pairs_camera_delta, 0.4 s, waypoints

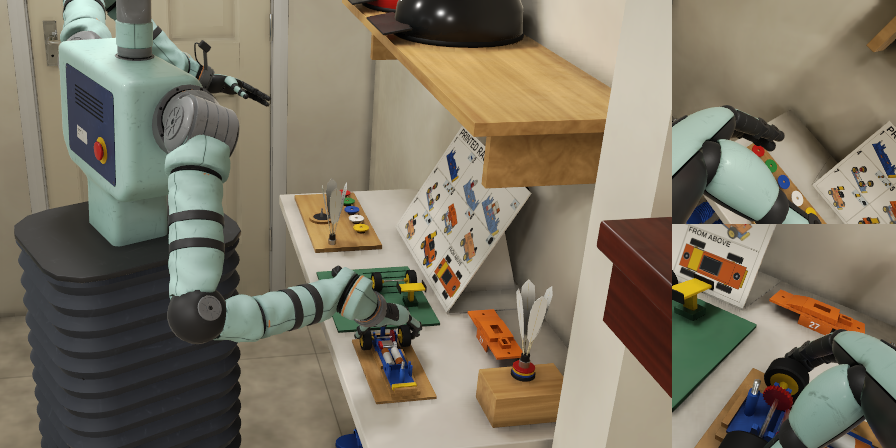R 98 206 1722, -9 59 80, 98 -7 17, 81, tips 13 -17 100, 19 92 103, 4 86 106. L -191 -300 2160, 79 48 -37, -44 3 -90, 81, tips 13 10 103, 18 -89 104, 3 -89 105. Base. Camera 1747, 3 -91 -42

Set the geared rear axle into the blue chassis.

R: position x=+1 y=-10 z=-4 thumb thumb_x=+1 thumb_y=-3 thumb_z=-3 index index_x=+0 index_y=+5 index_z=-3 middle middle_x=+0 middle_y=+4 middle_z=-1 | L: position x=+0 y=+0 z=+0
